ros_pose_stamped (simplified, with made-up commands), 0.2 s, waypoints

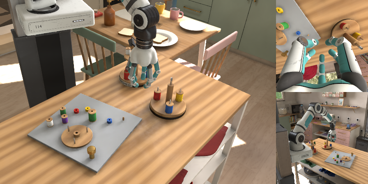R 630 221 173, 0 0 -100, 82 57 0, 42, tips 0 -29 147, 28 -9 147, 17 24 146, -17 24 146, -28 -9 147. Base. Camera 1370 -234 754, -69 41 -59, 48 88 5
pose: {position: {x: 0.6298, y: 0.2210, z: 0.1733}, orientation: {x: -0.462, y: -0.887, z: -0.002, w: 0.001}}
gripper: {position: 0.0424}
thumb: {thumb_x: 0.0000, thumb_y: -0.0291, thumb_z: 0.1469}
index: {index_x: 0.0278, index_y: -0.0087, index_z: 0.1466}
middle: {middle_x: 0.0172, middle_y: 0.0236, middle_z: 0.1464}
ring: {ring_x: -0.0173, ring_y: 0.0236, ring_z: 0.1463}
little: {little_x: -0.0280, little_y: -0.0094, little_z: 0.1465}
base: {forward: 0.0000, left: 0.0000, turn_left: 0.000}

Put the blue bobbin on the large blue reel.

pose: {position: {x: 0.6279, y: 0.1724, z: 0.1511}, orientation: {x: -0.497, y: -0.868, z: 0.000, w: 0.000}}
gripper: {position: 0.0427}
thumb: {thumb_x: 0.0000, thumb_y: -0.0292, thumb_z: 0.1469}
index: {index_x: 0.0279, index_y: -0.0091, index_z: 0.1464}
middle: {middle_x: 0.0169, middle_y: 0.0234, middle_z: 0.1463}
ring: {ring_x: -0.0173, ring_y: 0.0235, ring_z: 0.1464}
little: {little_x: -0.0285, little_y: -0.0099, little_z: 0.1467}
base: {forward: -0.0001, left: -0.0002, turn_left: 0.000}
